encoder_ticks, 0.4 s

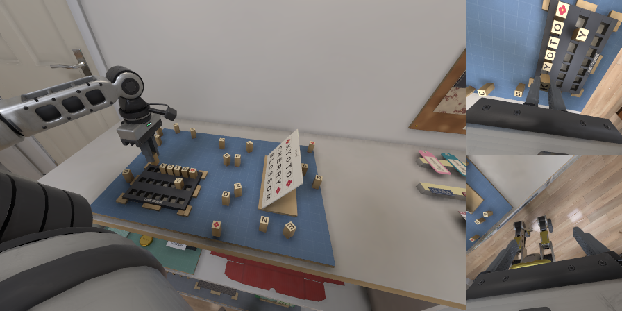R joints 125 52 -90 127 -56 99 -102, 290 -170 264, 0 0 -100, 0 -100 0, 110. L joints 116 104 -112 113 86 -95 -55, 289 488 88, 0 0 -100, -90 -43 0, 17. Torso joints 349. Base. Head 37 40. Camera 108 51 432, 61 46 -65, 60 -80 0
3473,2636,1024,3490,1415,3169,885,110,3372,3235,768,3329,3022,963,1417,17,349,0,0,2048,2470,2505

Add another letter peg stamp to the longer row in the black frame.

3473,2637,1024,3491,1414,3168,885,110,3385,3242,709,3328,2997,1006,1411,0,350,0,0,2048,2470,2505
